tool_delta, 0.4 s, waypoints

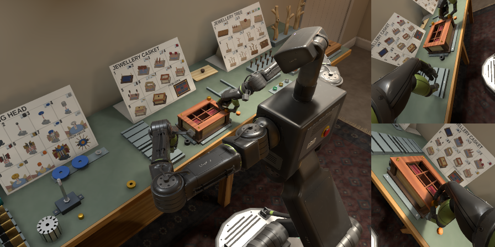R 182 1045 1252, -10 99 -2, -91 -8 41, 7, tips 14 31 106, 18 63 108, 6 43 71, -10 40 63, -21 39 57. L -62 1000 972, 1 100 0, -13 0 -99, 13, tips 15 -33 124, 23 -61 125, 6 -61 126, -9 -40 66, -21 -39 59. Base. Camera 1125, -1 67 75, 100 1 0

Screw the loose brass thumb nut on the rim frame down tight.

R499500500500499499493t505516492i503483491m500500496r500500496l500500497 L500499500500500500500t500501500i501499501m500500500r500500500l500500500 B500500499
